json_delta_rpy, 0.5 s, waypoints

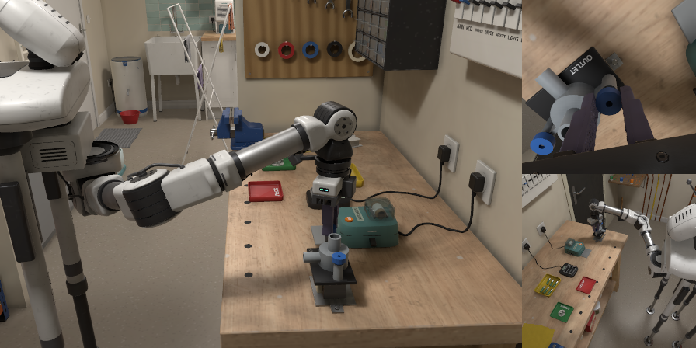R 733 -298 124, 1 0 -100, 57 82 1, 25. Base. Camera 424 -1110 597, 18 91 -38, 98 -20 -1

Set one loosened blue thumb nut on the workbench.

{"arm": {"position": {"x": 0.0, "y": -0.1, "z": 2.3}, "rotation": {"roll": -0.4, "pitch": 0.1, "yaw": 24.9}, "grip": 0.00}}
